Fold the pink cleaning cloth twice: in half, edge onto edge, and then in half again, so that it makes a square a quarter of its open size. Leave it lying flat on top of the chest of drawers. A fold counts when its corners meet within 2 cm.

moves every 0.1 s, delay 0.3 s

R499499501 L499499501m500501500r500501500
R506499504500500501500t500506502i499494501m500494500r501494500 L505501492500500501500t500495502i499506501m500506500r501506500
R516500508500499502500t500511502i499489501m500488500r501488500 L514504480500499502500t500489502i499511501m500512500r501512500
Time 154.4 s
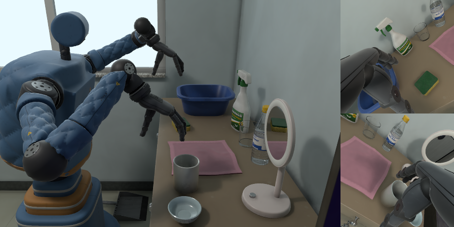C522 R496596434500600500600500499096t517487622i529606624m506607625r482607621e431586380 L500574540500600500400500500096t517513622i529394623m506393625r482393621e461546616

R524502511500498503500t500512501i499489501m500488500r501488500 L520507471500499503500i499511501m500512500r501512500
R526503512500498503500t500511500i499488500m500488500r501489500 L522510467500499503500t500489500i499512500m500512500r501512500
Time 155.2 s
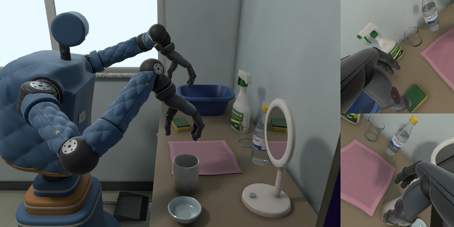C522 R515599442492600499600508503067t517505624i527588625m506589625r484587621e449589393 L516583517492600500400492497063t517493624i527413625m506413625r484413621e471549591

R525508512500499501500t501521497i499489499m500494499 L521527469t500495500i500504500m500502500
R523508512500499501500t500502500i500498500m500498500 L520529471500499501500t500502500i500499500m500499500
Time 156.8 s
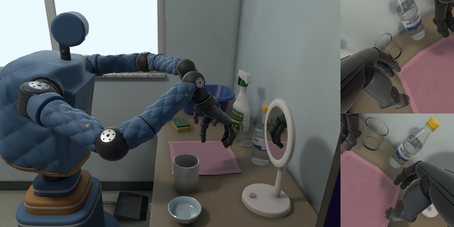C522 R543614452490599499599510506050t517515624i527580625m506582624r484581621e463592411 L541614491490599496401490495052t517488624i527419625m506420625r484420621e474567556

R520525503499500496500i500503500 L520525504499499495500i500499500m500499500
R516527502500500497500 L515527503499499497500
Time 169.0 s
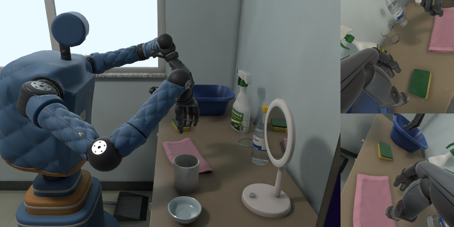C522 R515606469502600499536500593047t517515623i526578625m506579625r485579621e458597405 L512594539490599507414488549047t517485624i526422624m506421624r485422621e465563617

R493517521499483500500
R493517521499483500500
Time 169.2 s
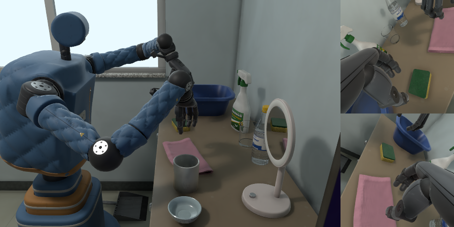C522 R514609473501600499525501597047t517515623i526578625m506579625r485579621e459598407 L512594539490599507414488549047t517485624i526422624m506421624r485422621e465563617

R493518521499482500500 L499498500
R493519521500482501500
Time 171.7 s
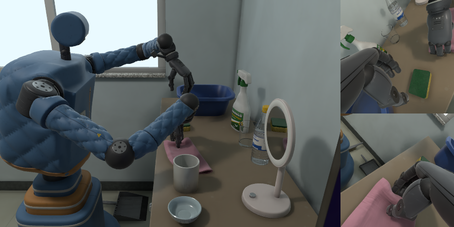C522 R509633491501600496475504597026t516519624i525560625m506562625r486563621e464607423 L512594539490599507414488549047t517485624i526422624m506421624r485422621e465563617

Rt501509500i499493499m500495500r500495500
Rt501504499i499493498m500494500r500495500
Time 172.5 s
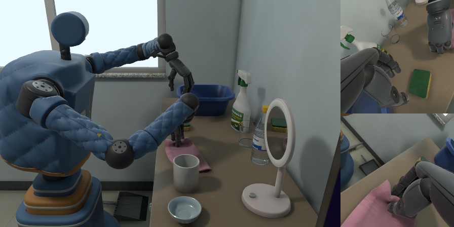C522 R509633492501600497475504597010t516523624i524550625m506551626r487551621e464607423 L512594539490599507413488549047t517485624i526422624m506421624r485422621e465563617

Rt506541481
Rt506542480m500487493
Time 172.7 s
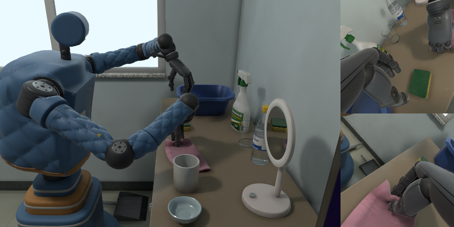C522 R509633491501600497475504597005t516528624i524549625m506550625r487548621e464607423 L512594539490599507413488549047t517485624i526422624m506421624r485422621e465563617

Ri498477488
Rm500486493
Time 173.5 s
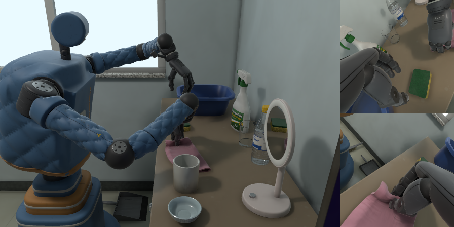C522 R509632490501600497475504597003t515530624i524548624m506550625r487548621e464606422 L512594539489599507414488549047t517485624i526422624m506421624r485422621e465563617

R505476471498500500500
R506484467497500499500
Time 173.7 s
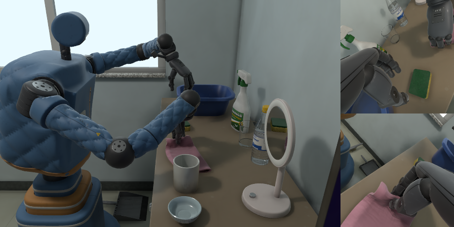C522 R510626486501600496475504597003t515530624i524548624m506550625r487548621e464603420 L512594539490599507414488549047t517485624i526422624m506421624r485422621e465563617

R506493465496500499500
R506501466495501499500
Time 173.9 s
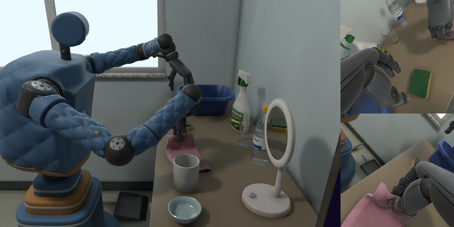C522 R511621480501600495476505597003t515530624i524548624m506550625r487548621e464600418 L512594539490599507414488549047t517485624i526422624m506421624r485422621e465563617

R505507470495501499500
R504510474495500499500
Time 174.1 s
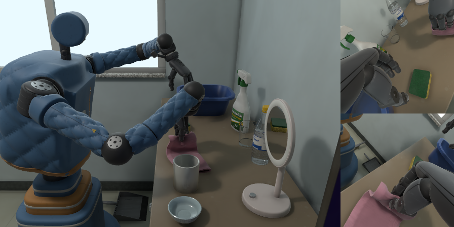C522 R513620472502600492476508597003t515530624i524548624m506550625r487548621e463598415 L512594539490599507414488549047t517485624i526422624m506421624r485422621e465563617

R503513480495500499500
R502513485496501499500
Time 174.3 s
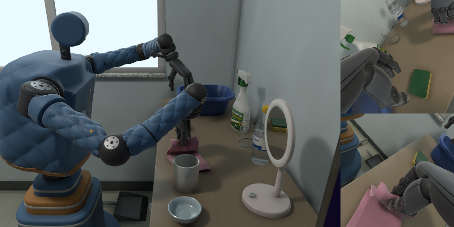C522 R514621465502599489477512597003t515530624i524548624m506550625r487548621e462598412 L512594539490599507414488549047t517485624i526422624m506421624r485422621e465563617

R501508492497500499500
R500502497
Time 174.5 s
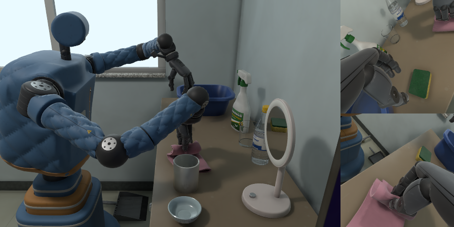C522 R515624461503599485477515596003t515530624i524548624m506550625r487548621e461598410 L512594539490599507413488549047t517485624i526422624m506421624r485422621e465563617

hold
hold
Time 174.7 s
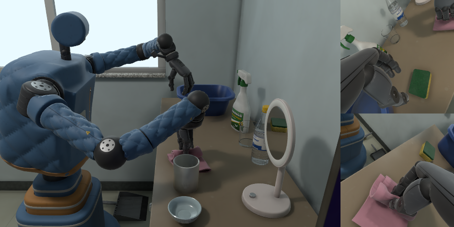C522 R515627458503598483477517596003t515530624i524548624m506550625r487548621e460599410 L512594539490599507413488549047t517485624i526422624m506421624r485422621e465563617

hold
R499499503501500500500
R499499506t507542481i498478488m500486492
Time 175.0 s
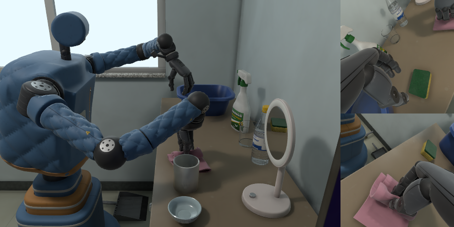C522 R516627458504598482477518596003t515530624i524548624m506550625r487548621e460599410 L512594539490599507414488549047t517485624i526422624m506421624r485422621e465563617

R499499505t505532487i499487493m500494495r500505500
Rt503512496i501506500m500508499r499514501
Rt502497499i501516500m500516499r498517500
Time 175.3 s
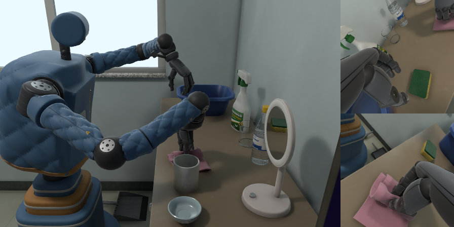C522 R516627459504599483477517596003t515530624i524548624m506550625r487548621e461599410 L512594539490599507414488549047t517485624i526422624m506421624r485422621e465563617

Rt501493500i502518500m500516499r499512500
Rt501491501i501515499m500513499r499509499
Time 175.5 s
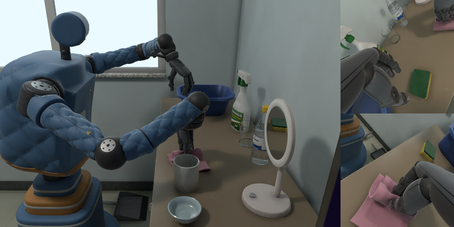C522 R516627460504599483477517596003t515531624i524550625m506551625r487550621e461599410 L512594539490599507414488549047t517485624i526422624m506421624r485422621e465563617

Ri501507500m500505500
Rt500499501i500501500m500500501
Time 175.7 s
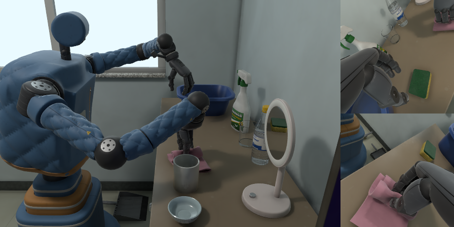C522 R516627460504599483477517596012t517532623i525560625m506561624r486562621e461599410 L512594539490599507414488549047t517485624i526422624m506421624r485422621e465563617

Rt500499500m500499500r500502500
R500498495499500499500
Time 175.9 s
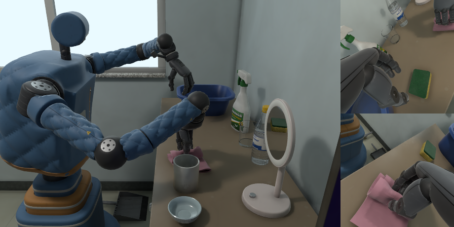C522 R516627460504599483477517596028t517526623i526570624m506569624r486566621e461599410 L512594539490599507414488549047t517485624i526422624m506421624r485422621e465563617

R501497490498500499500
R502496487497500499500
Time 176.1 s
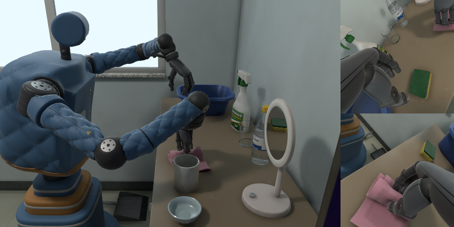C522 R516627460504599483477517596028t517525624i526570625m506569625r486568621e461599410 L512594539490599507414488549047t517485624i526422624m506421624r485422621e465563617

R502496486496501499500m500500501
R502497484495501499500
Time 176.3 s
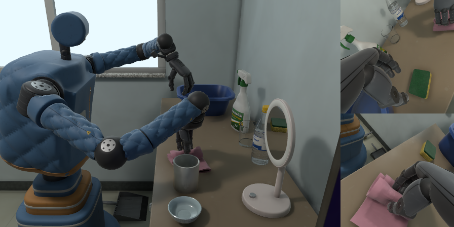C522 R516627458504598482477518596028t517524624i526569625m506569624r485569621e460598410 L512594539490599507414488549047t517485624i526422624m506421624r485422621e465563617

R503497483495500499500
R505496483495499499500
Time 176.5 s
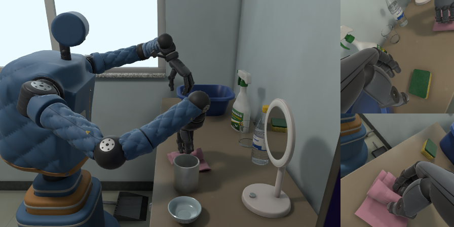C522 R517626455505598480477521595029t517524624i526569625m506569624r485569621e460597409 L512594539490599507414488549047t517485624i526422624m506421624r485422621e465563617

R508495484495500499500
R514494489
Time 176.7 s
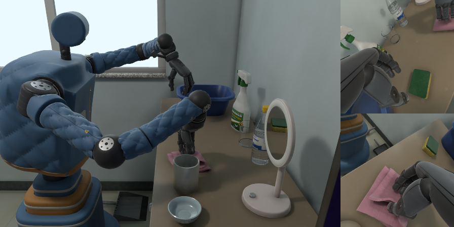C522 R517626452505597476478524594029t517524624i526569625m506569625r485569621e460596408 L512594539490599507414488549047t517485624i526422624m506421624r485422621e465563617

R520493496499500499500
R522493500
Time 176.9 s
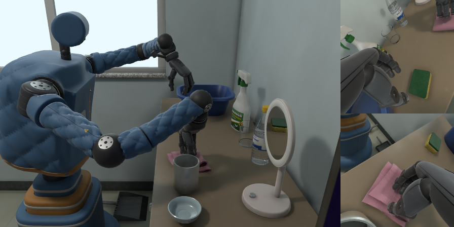C522 R519625448506596473478528593029t517524624i526569625m506569625r485569621e461594408 L512594539490599507413488549047t517485624i526422624m506421624r485422621e465563617

R521495500
R512504500
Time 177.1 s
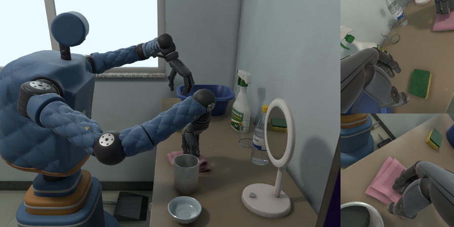C522 R523624446506596472478529593029t517524624i526569625m506569625r485569621e463592411 L512594539490599507413488549047t517485624i526422624m506421624r485422621e465563617

R503514500
R499517500
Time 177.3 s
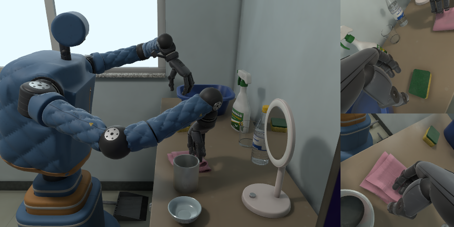C522 R528623446507596471478529593029t517524624i526569625m506569625r485569621e466590415 L512594539490599507413488549047t517485624i526422624m506421624r485422621e465563617

R498515500
R498509500
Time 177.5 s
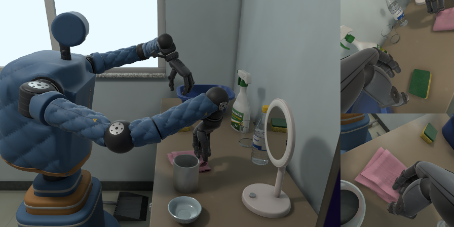C522 R530625446507596471478530593029t517524624i526569625m506569625r485569621e466591416 L512594539490599507414488549047t517485624i526422624m506421624r485422621e465563617

R499501500t500498500i500503500m500504500r500503500
R499489500t500492500i501511500m500511500r499509500e503491502
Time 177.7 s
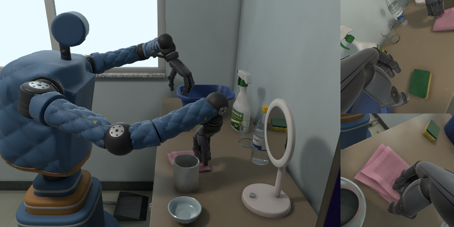C522 R530629445507596471478530593028t517524624i526569625m506569625r485569621e466592416 L512594539490599507414488549047t517485624i526422624m506421624r485422621e465563617

R499477500t500490500i501515500m500515499r499511500
R498468500i501514500m500514499r499508500
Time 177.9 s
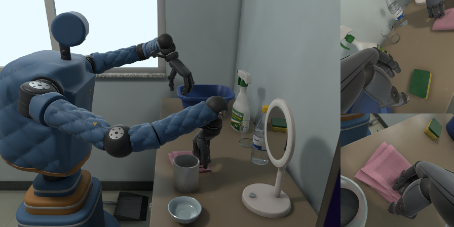C522 R530630446507596471478530593028t517524624i525568624m506568625r485569621e466593416 L512594539490599507413488549047t517485624i526422624m506421624r485422621e465563617

R498464501i500504500m500504500
R496462500503504500500i500498500m500499501
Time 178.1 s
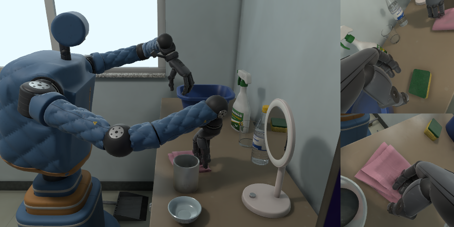C522 R531627445507595471478530593038t517520624i526574625m506575625r485575621e466590416 L512594539490599507413487549047t517485624i526422624m506421624r485422621e465563617

R493463499506507501500m500496501e499481494
R490468498508510501500e495485487
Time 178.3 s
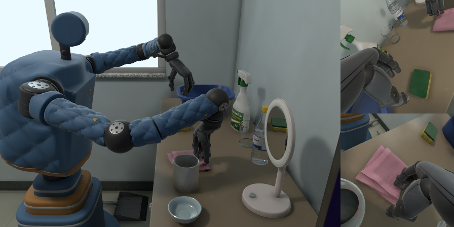C522 R530620445507595471478530593052t517515624i527583625m506584624r484580621e467586416 L512594539490599507413487549047t517485624i526422624m506421624r485422621e465563617

R489474499509512501500
R489479499510513501500
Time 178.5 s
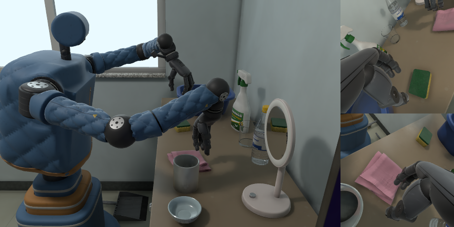C522 R530612445506596474482527595051t517514624i527581625m506582625r484580621e467582414 L512594539490599507414488549047t517485624i526422624m506421624r485422621e465563617

R489482499509512502500
R492489499506508501500
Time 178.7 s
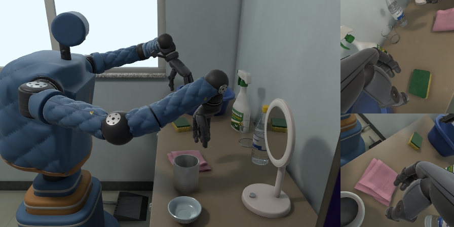C522 R527606445503598479489521597050t517514623i527580625m506580625r484580621e465581411 L512594539490599507414488549047t517485624i526422624m506421624r485422621e465563617

R496495500
hold
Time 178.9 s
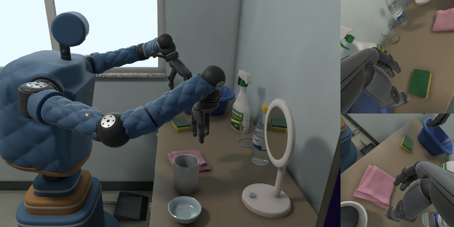C522 R525602445501599487498514599050t517514623i527580625m506580625r484580621e463582407 L512594539489599507414487549047t517485624i526422624m506421624r485422621e465563617

hold
hold
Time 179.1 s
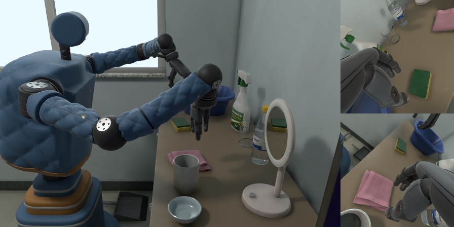C522 R524600445500600490503510599050t517514623i527580625m506580625r484580621e462582406 L512594539490599507413488549047t517485624i526422624m506421624r485422621e465563617

hold
hold
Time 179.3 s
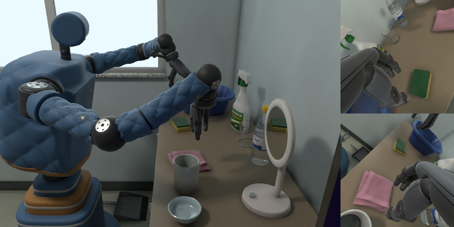C522 R524600445500600490503510599050t517514623i527580625m506580625r484580621e462582406 L512594539490599507413488549047t517485624i526422624m506421624r485422621e465563617

hold
hold
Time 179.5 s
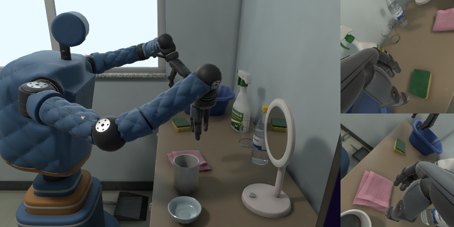C522 R524600445500600490503510599050t517514623i527580625m506580625r484580621e462582406 L512594539490599507413488549047t517485624i526422624m506421624r485422621e465563617

hold
hold
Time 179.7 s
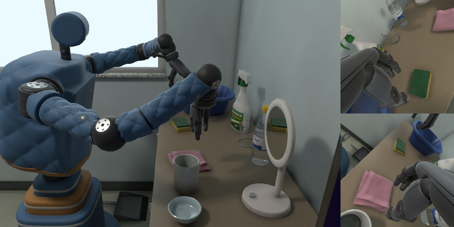C522 R524600445500600490503510599050t517514623i527580625m506580625r484580621e462582406 L512594539490599507414488549047t517485624i526422624m506421624r485422621e465563617

hold
hold
